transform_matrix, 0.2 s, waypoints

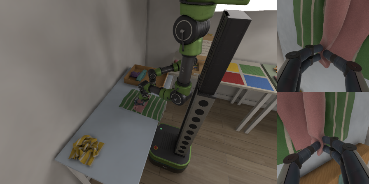R 379 -96 865, 53 0 -85, 85 0 53, 1, tips 0 -13 145, 12 6 148, -12 5 148. L 391 92 865, 53 0 -85, -85 0 -53, 0, tips 0 8 143, 12 -8 145, -12 -9 145. Base. Camera 74 888 1760, 27 -70 -66, -93 -36 0
right matrix: -0.001 0.846 0.533 0.379 1.000 0.003 -0.003 -0.096 -0.004 0.533 -0.846 0.865; gripper: 0.001; thumb: 0.000 -0.013 0.145; index: 0.012 0.006 0.148; middle: -0.012 0.005 0.148
left matrix: -0.002 -0.846 0.533 0.391 -1.000 0.004 0.002 0.092 -0.004 -0.533 -0.846 0.865; gripper: 0.000; thumb: 0.000 0.008 0.143; index: 0.012 -0.008 0.145; middle: -0.012 -0.009 0.145
base: 0.000 0.000 0.000

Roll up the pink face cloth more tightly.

right matrix: -0.002 0.938 0.346 0.390 1.000 0.004 -0.004 -0.096 -0.005 0.346 -0.938 0.862; gripper: 0.000; thumb: 0.000 0.005 0.138; index: 0.012 -0.009 0.141; middle: -0.012 -0.011 0.140
left matrix: -0.003 -0.938 0.347 0.402 -1.000 0.003 0.001 0.091 -0.002 -0.347 -0.938 0.861; thumb: 0.000 -0.001 0.138; index: 0.012 0.000 0.142; middle: -0.012 0.000 0.141
